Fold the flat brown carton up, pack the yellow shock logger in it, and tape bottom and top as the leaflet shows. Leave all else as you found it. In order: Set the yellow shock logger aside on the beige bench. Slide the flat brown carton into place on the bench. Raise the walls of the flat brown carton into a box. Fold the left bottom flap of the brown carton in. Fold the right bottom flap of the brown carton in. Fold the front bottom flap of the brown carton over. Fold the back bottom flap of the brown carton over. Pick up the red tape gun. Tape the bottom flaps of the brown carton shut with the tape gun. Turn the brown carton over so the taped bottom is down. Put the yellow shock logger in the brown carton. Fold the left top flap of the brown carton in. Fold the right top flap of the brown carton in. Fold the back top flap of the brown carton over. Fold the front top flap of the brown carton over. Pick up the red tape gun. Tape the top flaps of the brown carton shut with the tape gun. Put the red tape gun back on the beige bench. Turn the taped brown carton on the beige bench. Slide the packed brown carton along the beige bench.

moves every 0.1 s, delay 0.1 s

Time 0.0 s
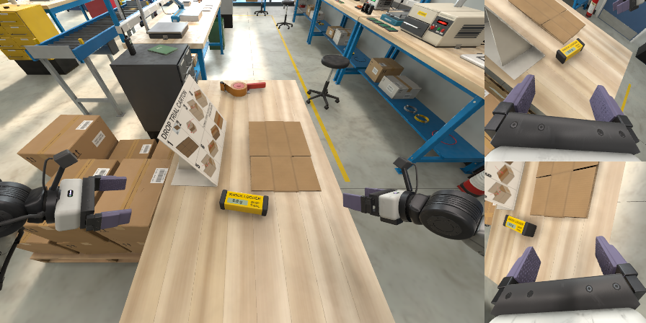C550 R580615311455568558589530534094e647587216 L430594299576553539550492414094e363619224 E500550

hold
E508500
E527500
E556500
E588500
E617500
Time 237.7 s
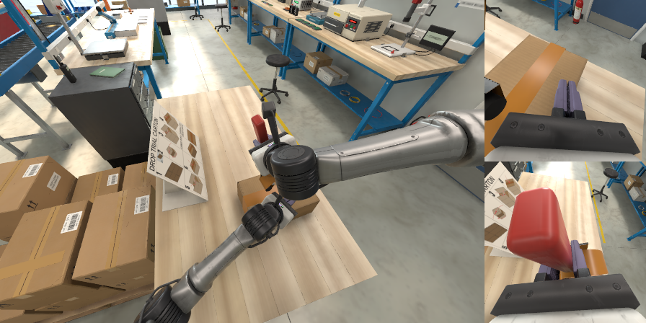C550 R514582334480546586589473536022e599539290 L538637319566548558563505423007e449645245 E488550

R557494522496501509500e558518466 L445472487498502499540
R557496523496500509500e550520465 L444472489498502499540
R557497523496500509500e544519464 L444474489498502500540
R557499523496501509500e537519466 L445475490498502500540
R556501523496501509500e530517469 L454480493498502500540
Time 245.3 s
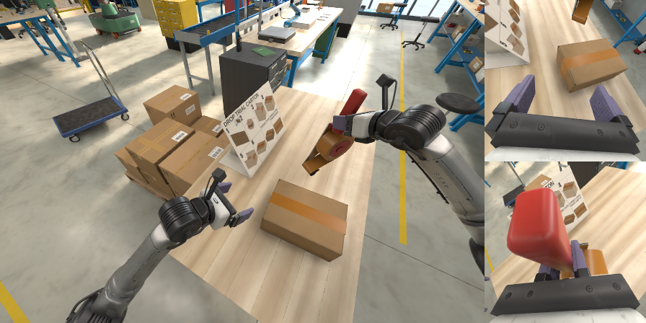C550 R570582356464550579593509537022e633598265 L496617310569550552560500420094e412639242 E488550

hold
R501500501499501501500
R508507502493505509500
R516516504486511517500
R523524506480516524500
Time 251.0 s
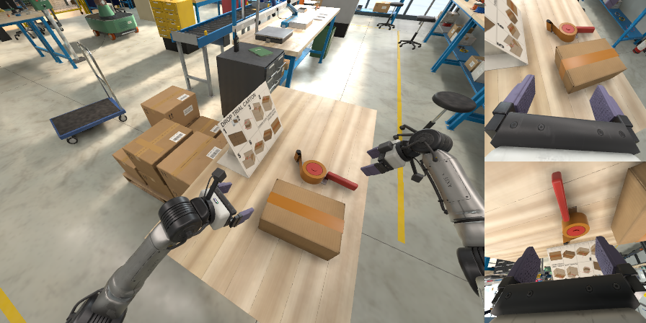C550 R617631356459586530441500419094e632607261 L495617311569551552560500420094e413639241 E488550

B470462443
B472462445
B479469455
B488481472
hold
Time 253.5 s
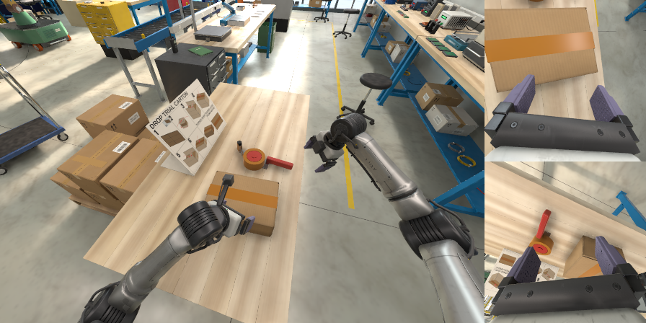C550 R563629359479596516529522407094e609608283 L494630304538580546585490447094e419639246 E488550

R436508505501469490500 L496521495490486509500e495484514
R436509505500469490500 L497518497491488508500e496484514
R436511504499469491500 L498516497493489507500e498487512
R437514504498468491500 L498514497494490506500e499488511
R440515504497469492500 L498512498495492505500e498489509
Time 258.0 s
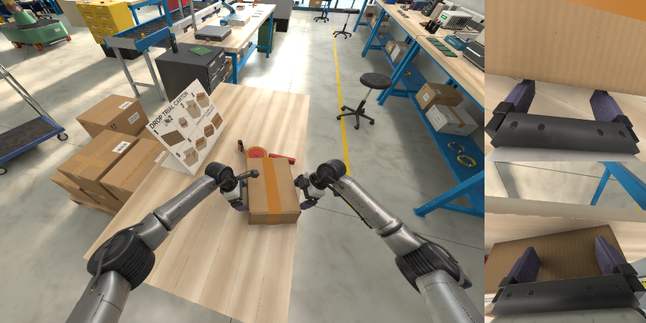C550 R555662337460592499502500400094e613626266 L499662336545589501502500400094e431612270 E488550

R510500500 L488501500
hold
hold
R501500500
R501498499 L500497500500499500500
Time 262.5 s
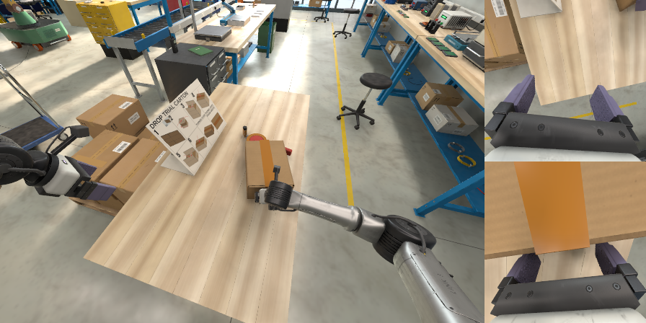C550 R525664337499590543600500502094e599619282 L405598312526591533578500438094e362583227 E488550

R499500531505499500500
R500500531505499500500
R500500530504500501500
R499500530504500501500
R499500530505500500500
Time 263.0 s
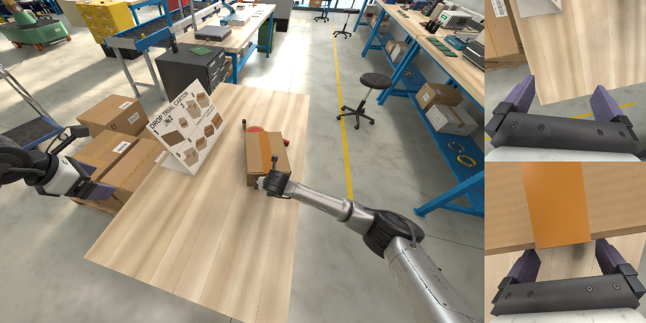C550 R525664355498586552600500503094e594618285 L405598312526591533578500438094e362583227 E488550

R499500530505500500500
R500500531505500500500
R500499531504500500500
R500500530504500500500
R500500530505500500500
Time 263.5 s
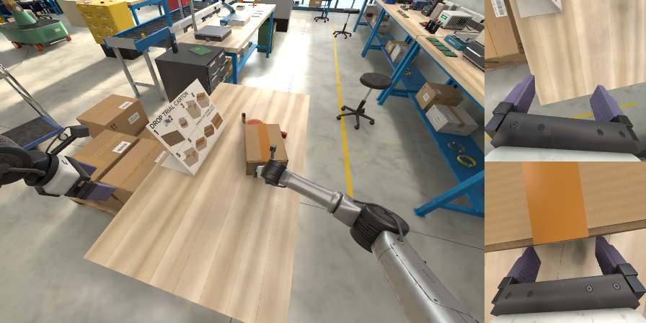C550 R525665369498581558600500503094e585617289 L405598312526591533578500438094e362583227 E488550

R499500530505500500500
R500500530505500500500
R499499529504500501500
R499499524503499500500
R500500517503500500500
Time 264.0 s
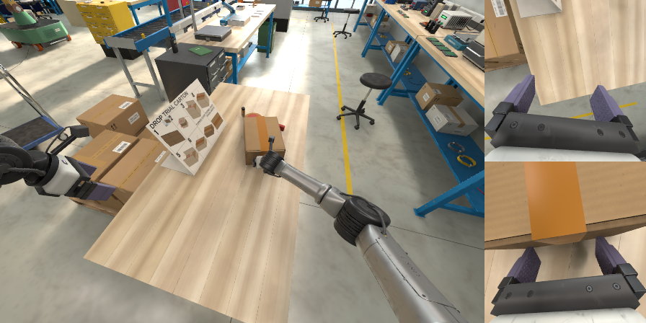C550 R525665385498576565600500503094e574615293 L405598312526591533578500438094e362583227 E488550

R501500509502500500500
hold
hold
hold
R508497486500502500500
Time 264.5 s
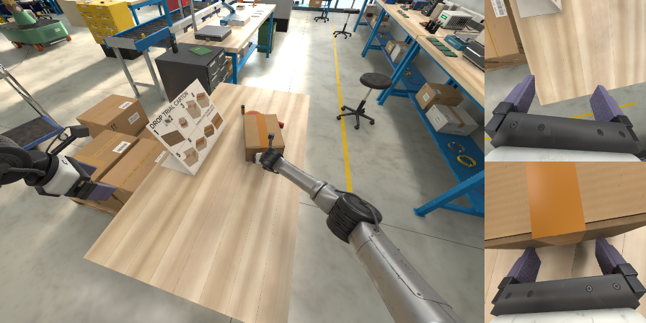C550 R525665391498574567600500504094e570614294 L405598312526591533578500438094e362583227 E488550

R519493471499504500500
R534489460499506500500
R544486456499508500500e562499480
R548484456499508500500
R549483458499508500500
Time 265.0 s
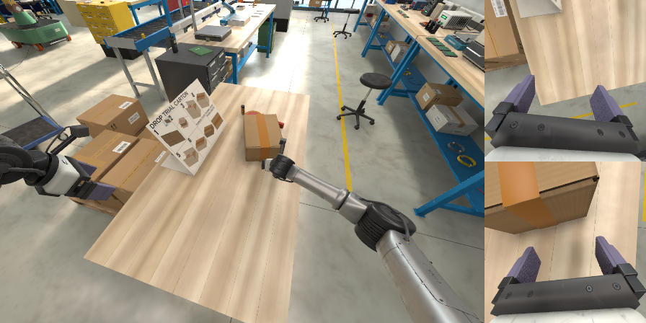C550 R538660376503575566600500495094e593615287 L405598312526591533578500438094e362583227 E488550

R550484458499508500500
R551484458499508500500
R552483460499508500500
R552483461499508500500
R553482461499509500500e544471467
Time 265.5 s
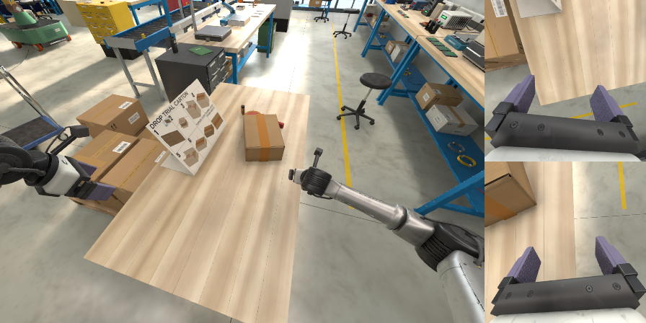C550 R564651354513575565598500481094e621609272 L405598312526591533578500438094e362583226 E488550

R553482460499509500500
R553482461499508499500
R553483461500508499500
R553483461500508500500
R553482461500508500500
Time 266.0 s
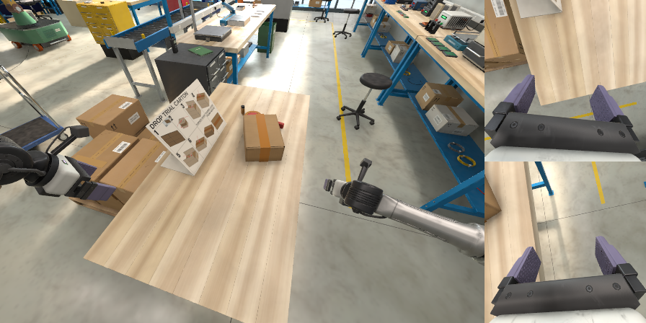C550 R592641333523575562594499466094e643592252 L405598313526591533578500438094e362583226 E488550

R553482462500508500500
R552482462500508499500
R552482463500508499500
R552482463500508500500e502447456
R553482463501508500500
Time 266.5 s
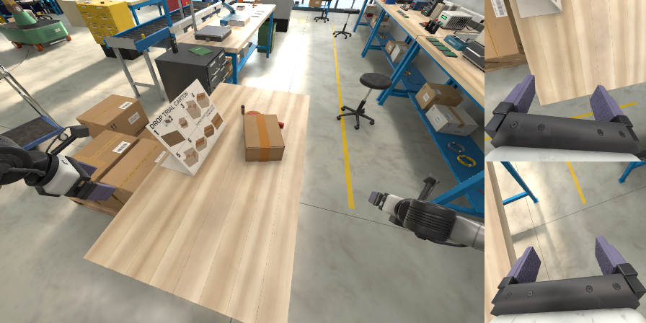C550 R621631312532574559588499453094e653562228 L405598312526591533578500438094e362583226 E488550

R553482463501508499500
R552482463501508499500
R552482464501508499500
R553482464501508499500
R552482465501508499500
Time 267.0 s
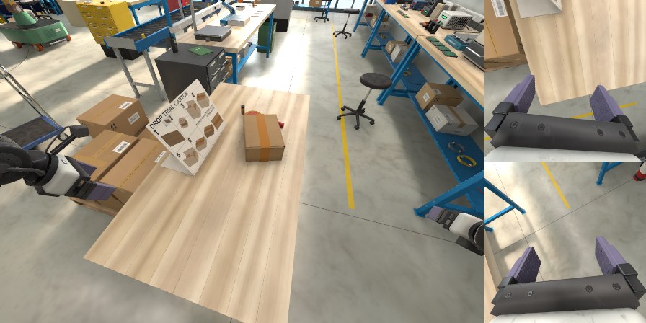C550 R649621292541573555580500440094e649538205 L405598313526591533578500438094e362583227 E488550

R543484470501507499500
R531489478501505500500e490485484
R517494489e494491494
Re498497499
R501500500
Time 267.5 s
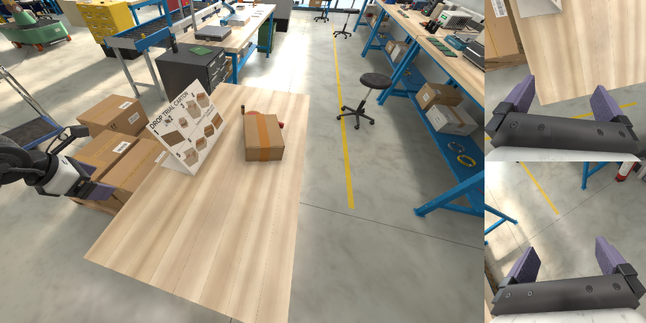C550 R669615279547571552573500432094e643528193 L405598312526591533578500438094e362583227 E488550

hold
B501500501
B502503509
B503507523
B506512540
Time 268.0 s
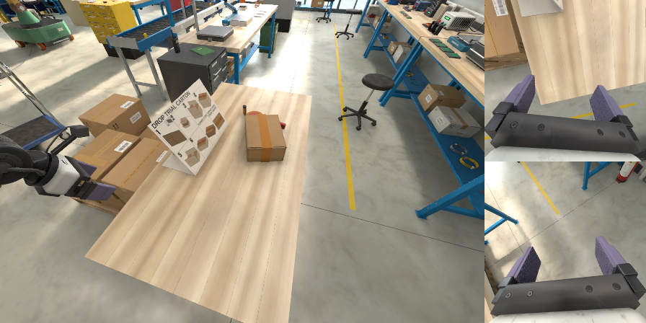C550 R670614279547571552573500432094e643528191 L405598313526591533578500438094e362583228 E488550

B509515554
B512518563
B513519567
B514518568
B514516563
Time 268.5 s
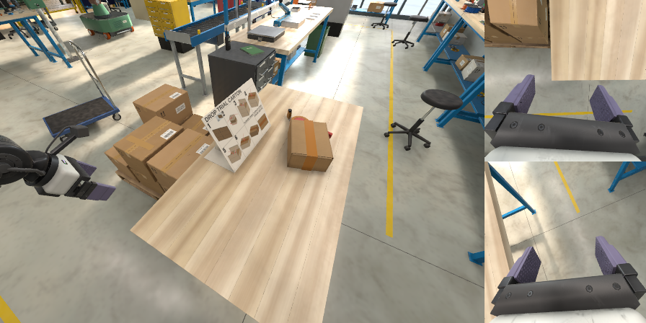C550 R669614279547572551573500432094e644528189 L405598313526591533579500438094e364583230 E488550

B512513554
B510509542
B506505527
B503503512
B503502510
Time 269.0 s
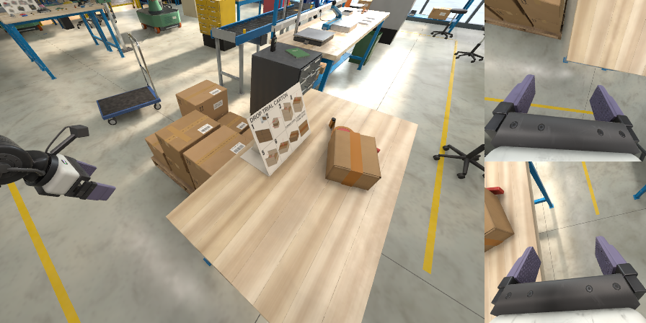C550 R669614279547571551573500432094e643528192 L405598313526591533578500438094e362583227 E488550

B506504523
B510508541
B514511555
B518512564
B520512568
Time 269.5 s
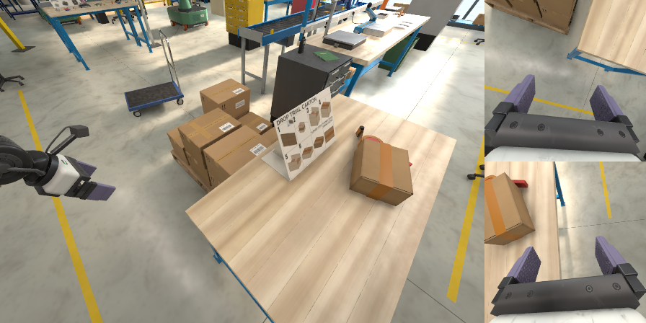C550 R669614278547572552573500432094e643528189 L405598312526591533579500438094e364583229 E488550

B520512567
B518510563
B516507554
B512504541
B508502526
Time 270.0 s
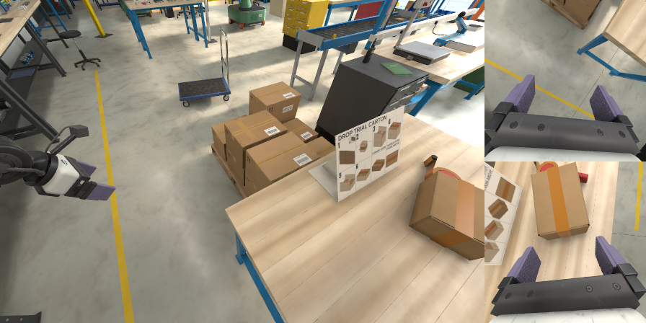C550 R669615278547572551573500432094e643528190 L405598313526591533578500438094e363583228 E488550

hold
hold
hold
hold
hold
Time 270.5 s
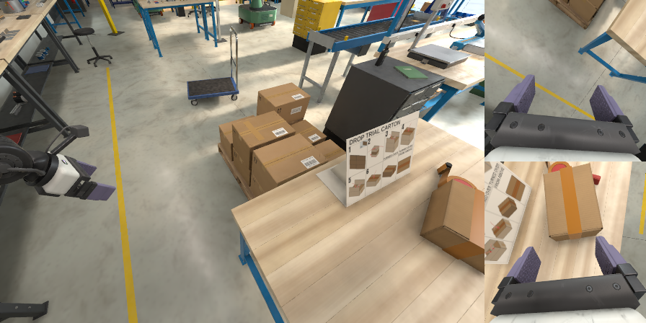C550 R669614278547571551573500432094e642528193 L405598312526591533578500438094e362583227 E488550

hold
hold
hold
R500502500 L500502500
R500506500e500506500 L500506500e500506500
R500512500e499512500 L500512500e500512500
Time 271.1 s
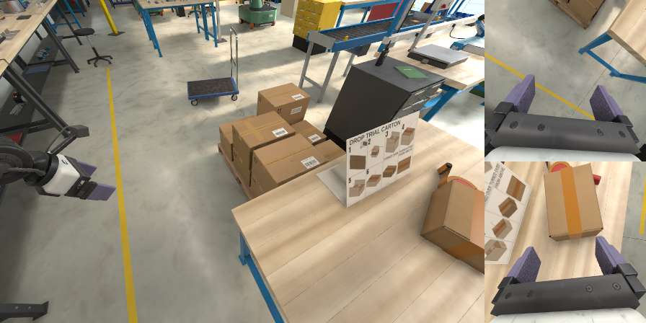C550 R669615278547571552573500432094e643528193 L405598313526591533578500438094e362583226 E488550

R500517500e499517500 L500517500e500518500
R500521500e500521500 L500521500e500521500
R500526500e502526500 L500526500e500524499
R500527500e503527500 L500527500e500524499
R500524500e502523500 L500524500e500522499
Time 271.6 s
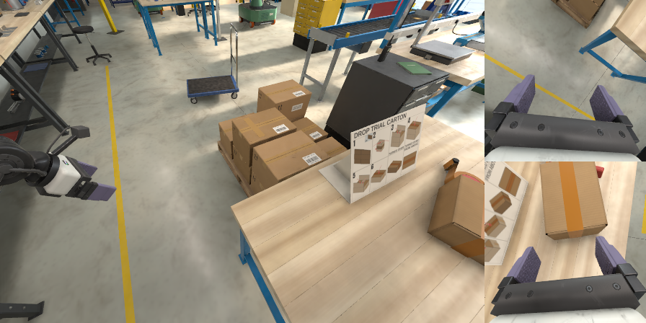C550 R669615279547571552573500432094e643530193 L405599313526591533578500438094e362585226 E488550

R500520500e500520500 L500520500e500520500
R500519500e499519500 L500519500e500520500
R499520500e500520500 L500520500e500521500
R499519500e500520500 L500520500e500520500
R500520500e500520500 L500520500e500519500
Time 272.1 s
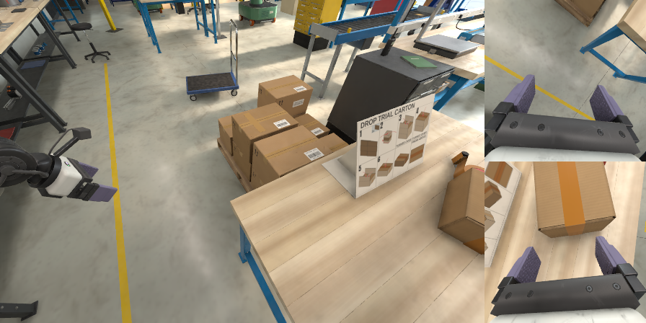C550 R669616278547571552573500432094e643530193 L405600313526591533578500438094e362584226 E488550

R500520500e500521500 L500520500e500520500
R500520500e500520500 L500520500e500520500
R500520500e500520500 L500520500e500520500
R500519500e499519500 L500519500e500520500
R500520500e499520500 L500520500e500521500
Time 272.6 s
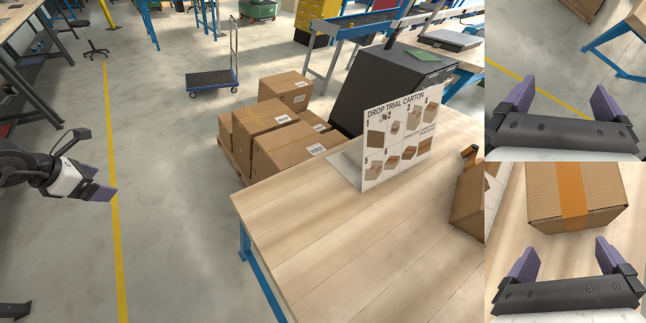C550 R669616278547571552573500432094e643530193 L405600313526591533578500438094e362584226 E488550

R500521500e500521500 L500521500e500521500
R500520500e500521500 L500520500e500521500
R500517500e498517500 L500517500e500519500
R500512500e497512500 L500512500e500515501
R500506500 Le500507501
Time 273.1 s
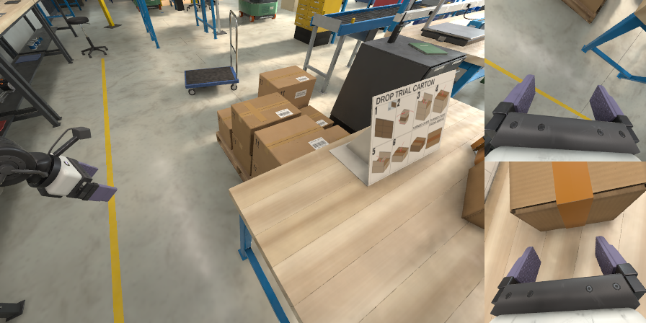C550 R669615278547571552573500432094e643529193 L405599313526591533578500438094e362583226 E488550

L500501500
hold
hold
hold
hold
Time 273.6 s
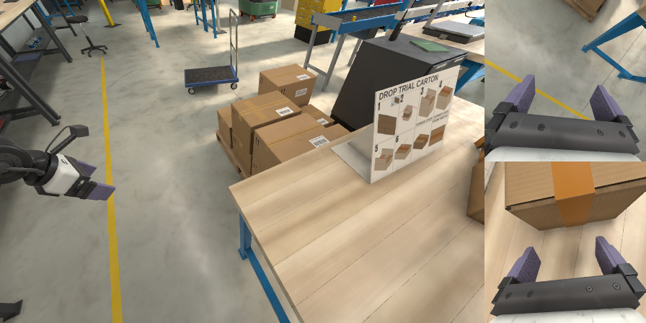C550 R669614278547571552573500432094e642528193 L405598312526591533578500438094e362583227 E488550

E489497
E465490
E431480
E399470
E376463
E366460
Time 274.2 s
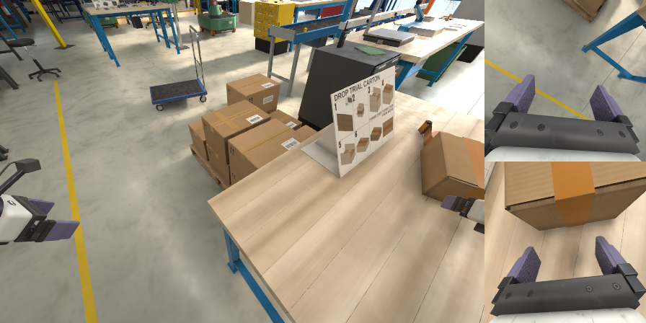C546 R653616317534571561587500451094e647529227 L388599287517591538591500458094e366584194 E474546

E371462
E391467
E422477
hold
hold
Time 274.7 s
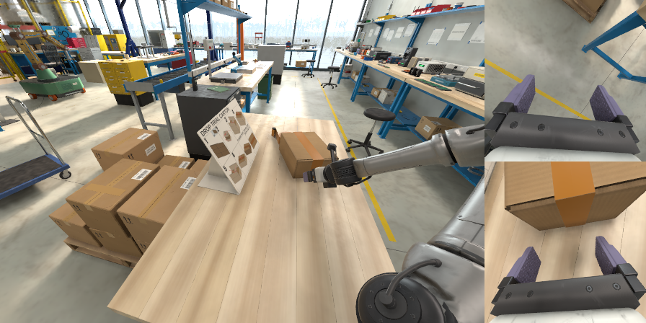C535 R569620390491571569599500513094e617534314 L373604208491591541598500521094e412589120 E438535

hold
hold
hold
hold
hold
R501505512
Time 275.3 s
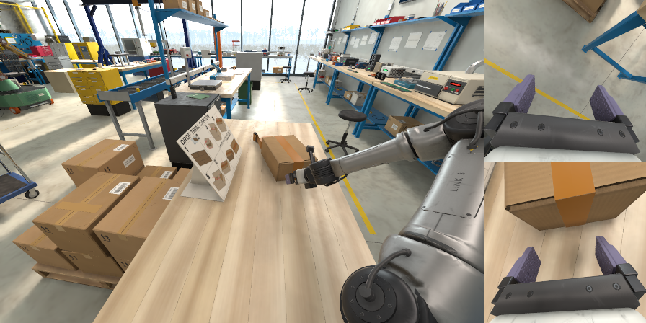C534 R558621394486571569598500520094e611534322 L375604200488591540596500527094e419589114 E434534

R503510523
R503512528500501500500
R503511527
R501507521501500500500
R499503516502500500500
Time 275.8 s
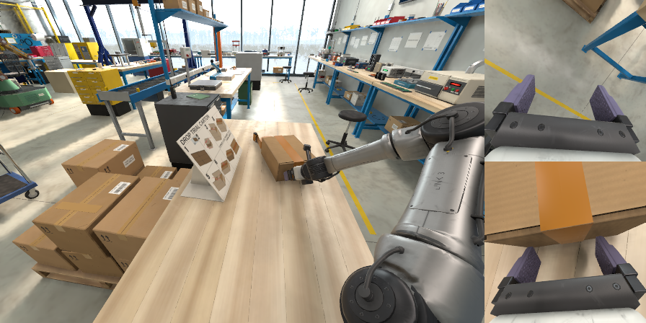C534 R559625405487571569598500519094e608539328 L375604200488591540596500527094e419589114 E434534

R498500517502500500500e495505508
R497499521503499500500e492505510
R497499525504499501500
R497500526503499501500
R498500526503499500500
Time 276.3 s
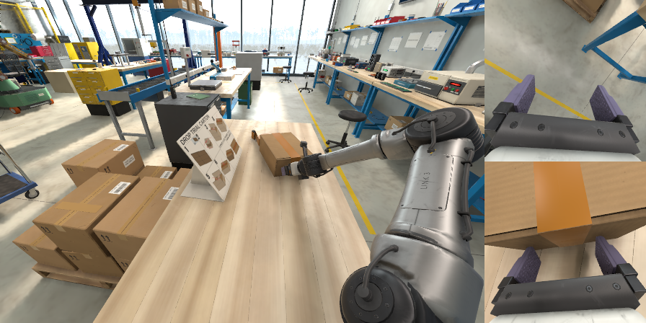C534 R558626416485568572598500520094e605543333 L375605200488591540596500527094e419589114 E434534

R498500526504500500500
R497500527504500501500
R497500527504499501500
R498500526504499501500
R498499526504499501500
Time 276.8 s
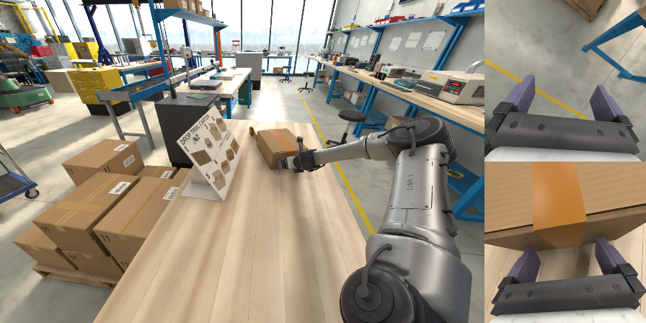C534 R557627429484563576598500521094e602550339 L375605200488591540596500527094e419589114 E434534

R497500526503499501500
R497500526503499501500
R497499527504500501500
R498500527504500500500
R497500526504499500500
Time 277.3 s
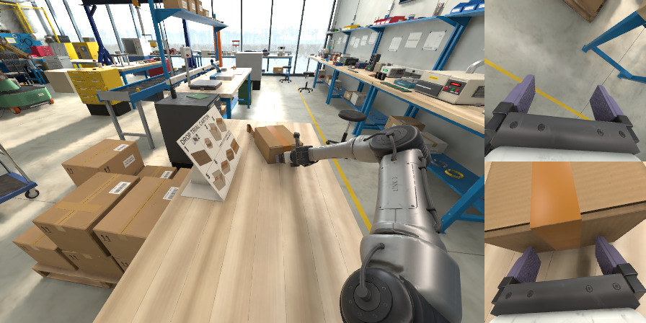C534 R556627443481558579597500523094e597558345 L375605200488591540596500527094e419589114 E434534

R497500526504499501500
R497500526503500501500
R497499527503500501500
R497499527504499501500e480515512
R497500526504499501500e480517511
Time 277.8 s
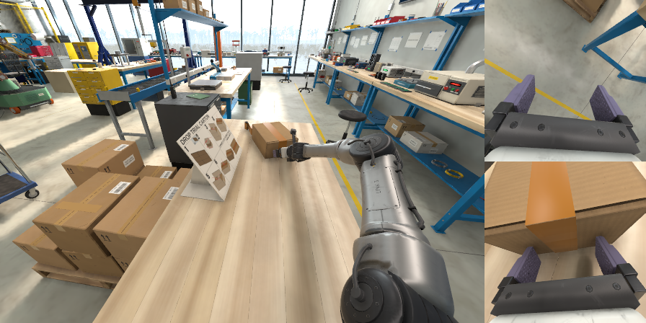C534 R554627458479552583597500524094e589566350 L375605200488591540596500527094e419589114 E434534

R497500522e483518509
R497499519503500500500e487520506
R498499517503500500500e492524504 Le500499499
R500498516503500501500
R500499515
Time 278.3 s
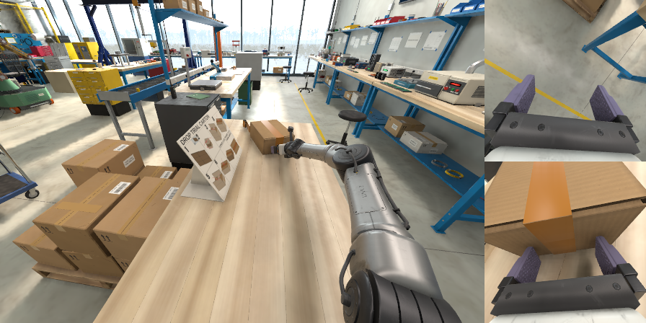C534 R553627468478548585597500525094e581576355 L375605200488591540596500527094e419589114 E434534

R500501510
hold
hold
hold
hold
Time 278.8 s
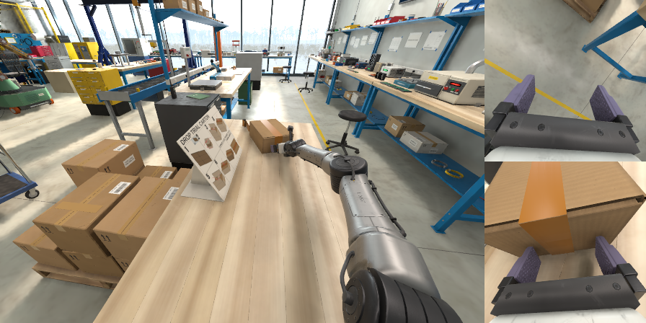C534 R553627472478546586597500525094e580586355 L375605200488591540596500527094e419589114 E434534

hold
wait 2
Re499498501
hold
hold
Re499497501
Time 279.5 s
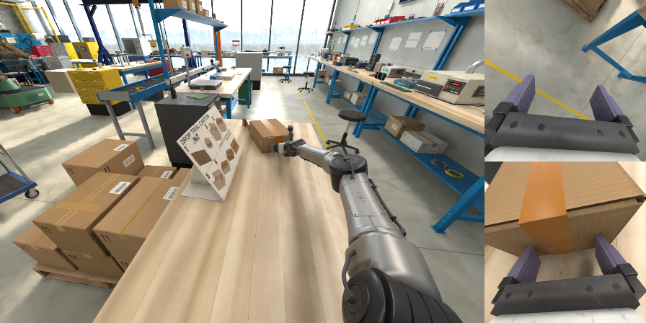C534 R553627472478546586597500525094e579585355 L375605200488591540596500527094e419589114 E434534

hold
hold
hold
Re499499501
hold
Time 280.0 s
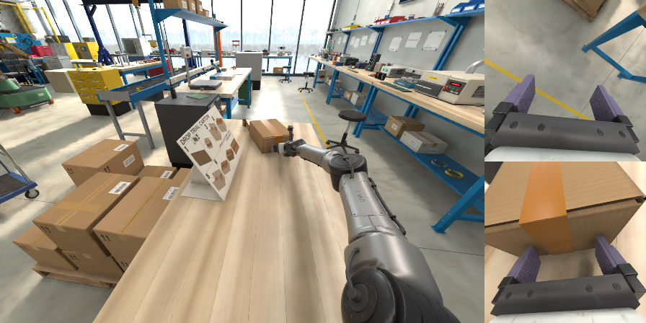C534 R553627472478546586597500525094e579584355 L375605200489591540596500527094e419589114 E434534

hold
Re499500501
R499500503501499500500e497501501
R499500506502499501500e492503504
R498499510503499501500e486509504
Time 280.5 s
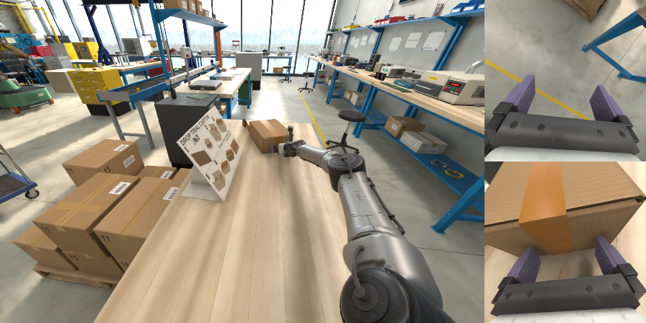C534 R553628473477546586597500526094e578584355 L375605200489591540596500527094e419589114 E434534

R498498511504500501500
R498500511504500501500
R499499511504499501500
R499496512505499500500
R499496511505500500500
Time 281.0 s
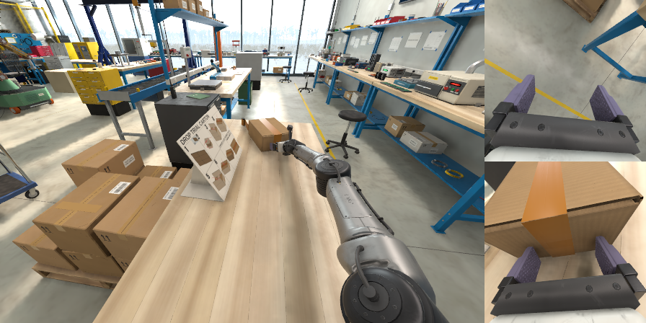C534 R552627478475539589596500527094e570590357 L375605200488591540596500527094e419589114 E434534

R500502506e465511503
R500506502e479505502
R500504500500500500500e493502500 L500500500
hold
hold
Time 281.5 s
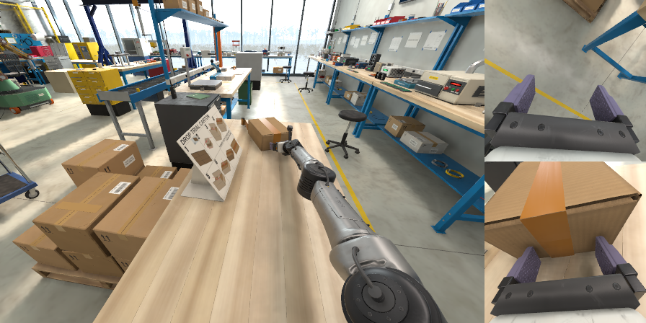C534 R552627480475536590596500527094e558595358 L375604200488591540596500527094e419589114 E434534

R503497498500501499500e527497498
R503498493e548491494
R504499488500500500500e545481495
R502500487
R501498488
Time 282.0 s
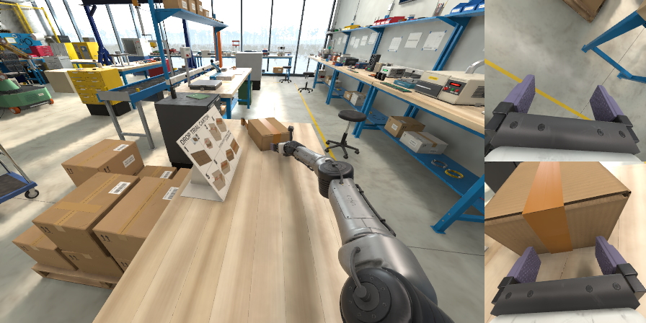C534 R554626477476536590596500526094e572591356 L375605200489591540596500527094e419589114 E434534

R499497490499499500500
R501497494
hold
hold
hold
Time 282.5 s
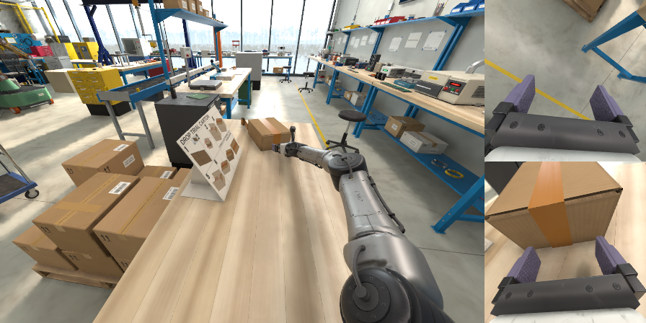C534 R554625473475536590596500527094e579584355 L375605200489591540596500527094e419589114 E434534

hold
R500497500 L500497500
R500492500e500492500 L500492500e500492500
R500486500e500486500 L500487500e500485500
R499481500e500481500 L500482500e500482500
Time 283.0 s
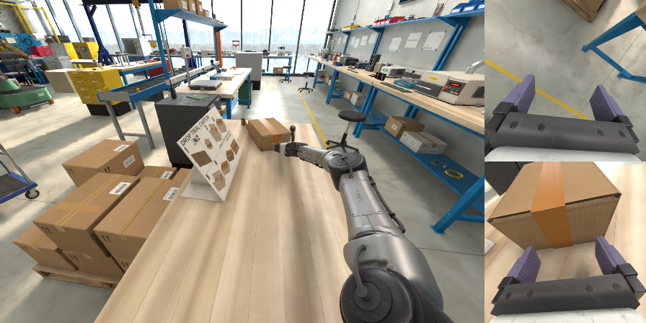C534 R554625473475536590596500527094e579585355 L375604200489591540596500527094e419590115 E434534

R499478500e501479500 L500478500e500480501
R500475500e501477500 L500474500e499477501
R500476500e501477500 L500476500e499478501
R500478500e501478500 L500478500e500479500
R501479500e500480500 L500480500e500479500
